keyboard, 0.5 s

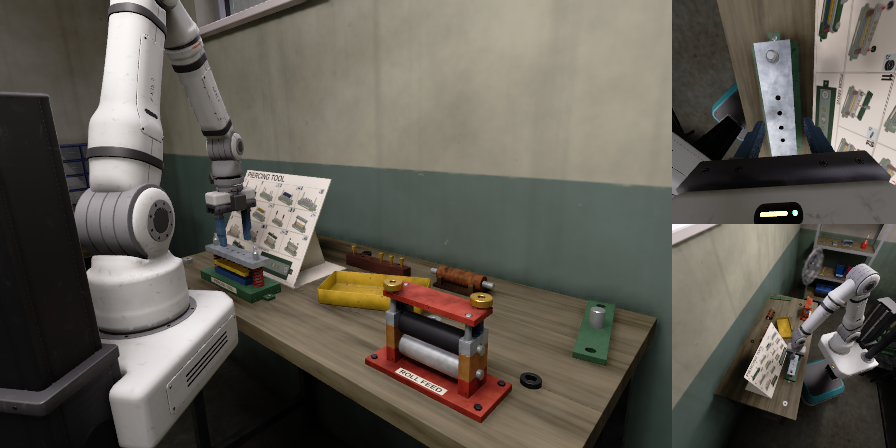R -264 281 990, 0 100 0, 72 0 69, 56. Base. Camera 402, -1 25 97, 100 5 0

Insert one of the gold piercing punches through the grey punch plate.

> d44 r95 w57 e1
